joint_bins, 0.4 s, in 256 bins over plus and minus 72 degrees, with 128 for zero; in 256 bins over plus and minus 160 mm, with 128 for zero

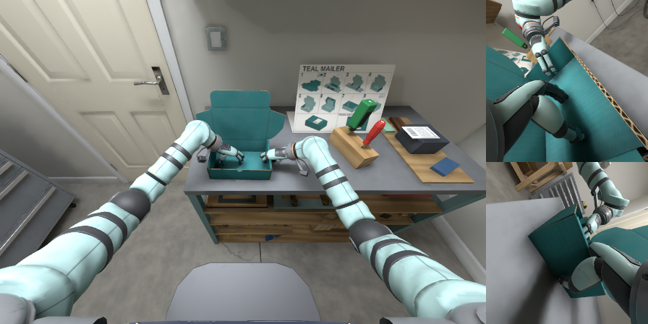R joints 34 21 -14 83 88 -79 -50, 546 -105 16, 37 19 -91, 7 97 23, 5, tips 9 31 102, 17 48 103, 3 50 104. L joints 50 19 -27 70 91 -91 -23, 534 50 14, 1 0 -100, -15 99 0, 64, tips 10 -2 104, 16 -78 105, 2 -79 104. Torso joints 282. Base. Head 0 46. Camera 110 -2 545, 63 0 -77, 0 -100 0

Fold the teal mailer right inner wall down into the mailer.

129 131 128 133 132 124 134 29 125 117 131 128 134 130 128 131 128 131 128 128 129 129 126 132 228 128 133 128 127 124 128 128 125 128 128 128 128 128 128 128
